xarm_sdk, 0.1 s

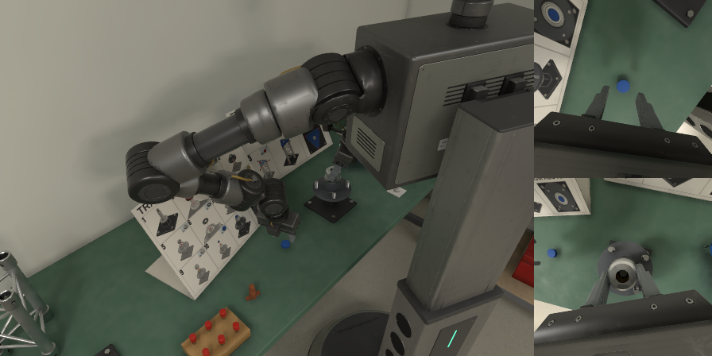R 343 80 142, 21 26 -94, 78 -63 0, 45. L 218 300 62, 21 -21 -96, -70 -71 0, 47. Base. Camera -504 556 885, 75 -22 -62, -32 -95 -4
right.set_servo_cartesian([342.9, 79.6, 142.3, 179.9, -19.4, 51.2])
right.set_gripper_position(347)
left.set_servo_cartesian([217.8, 299.8, 62.1, 179.9, -17.1, -44.4])
left.set_gripper_position(364)
base.move(0.0, 0.0, 0.0)

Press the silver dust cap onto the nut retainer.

right.set_servo_cartesian([343.0, 79.8, 132.2, 179.9, -19.5, 51.2])
right.set_gripper_position(271)
left.set_servo_cartesian([217.7, 299.9, 62.0, 179.9, -17.1, -44.4])
base.move(0.1, 0.0, 0.0)
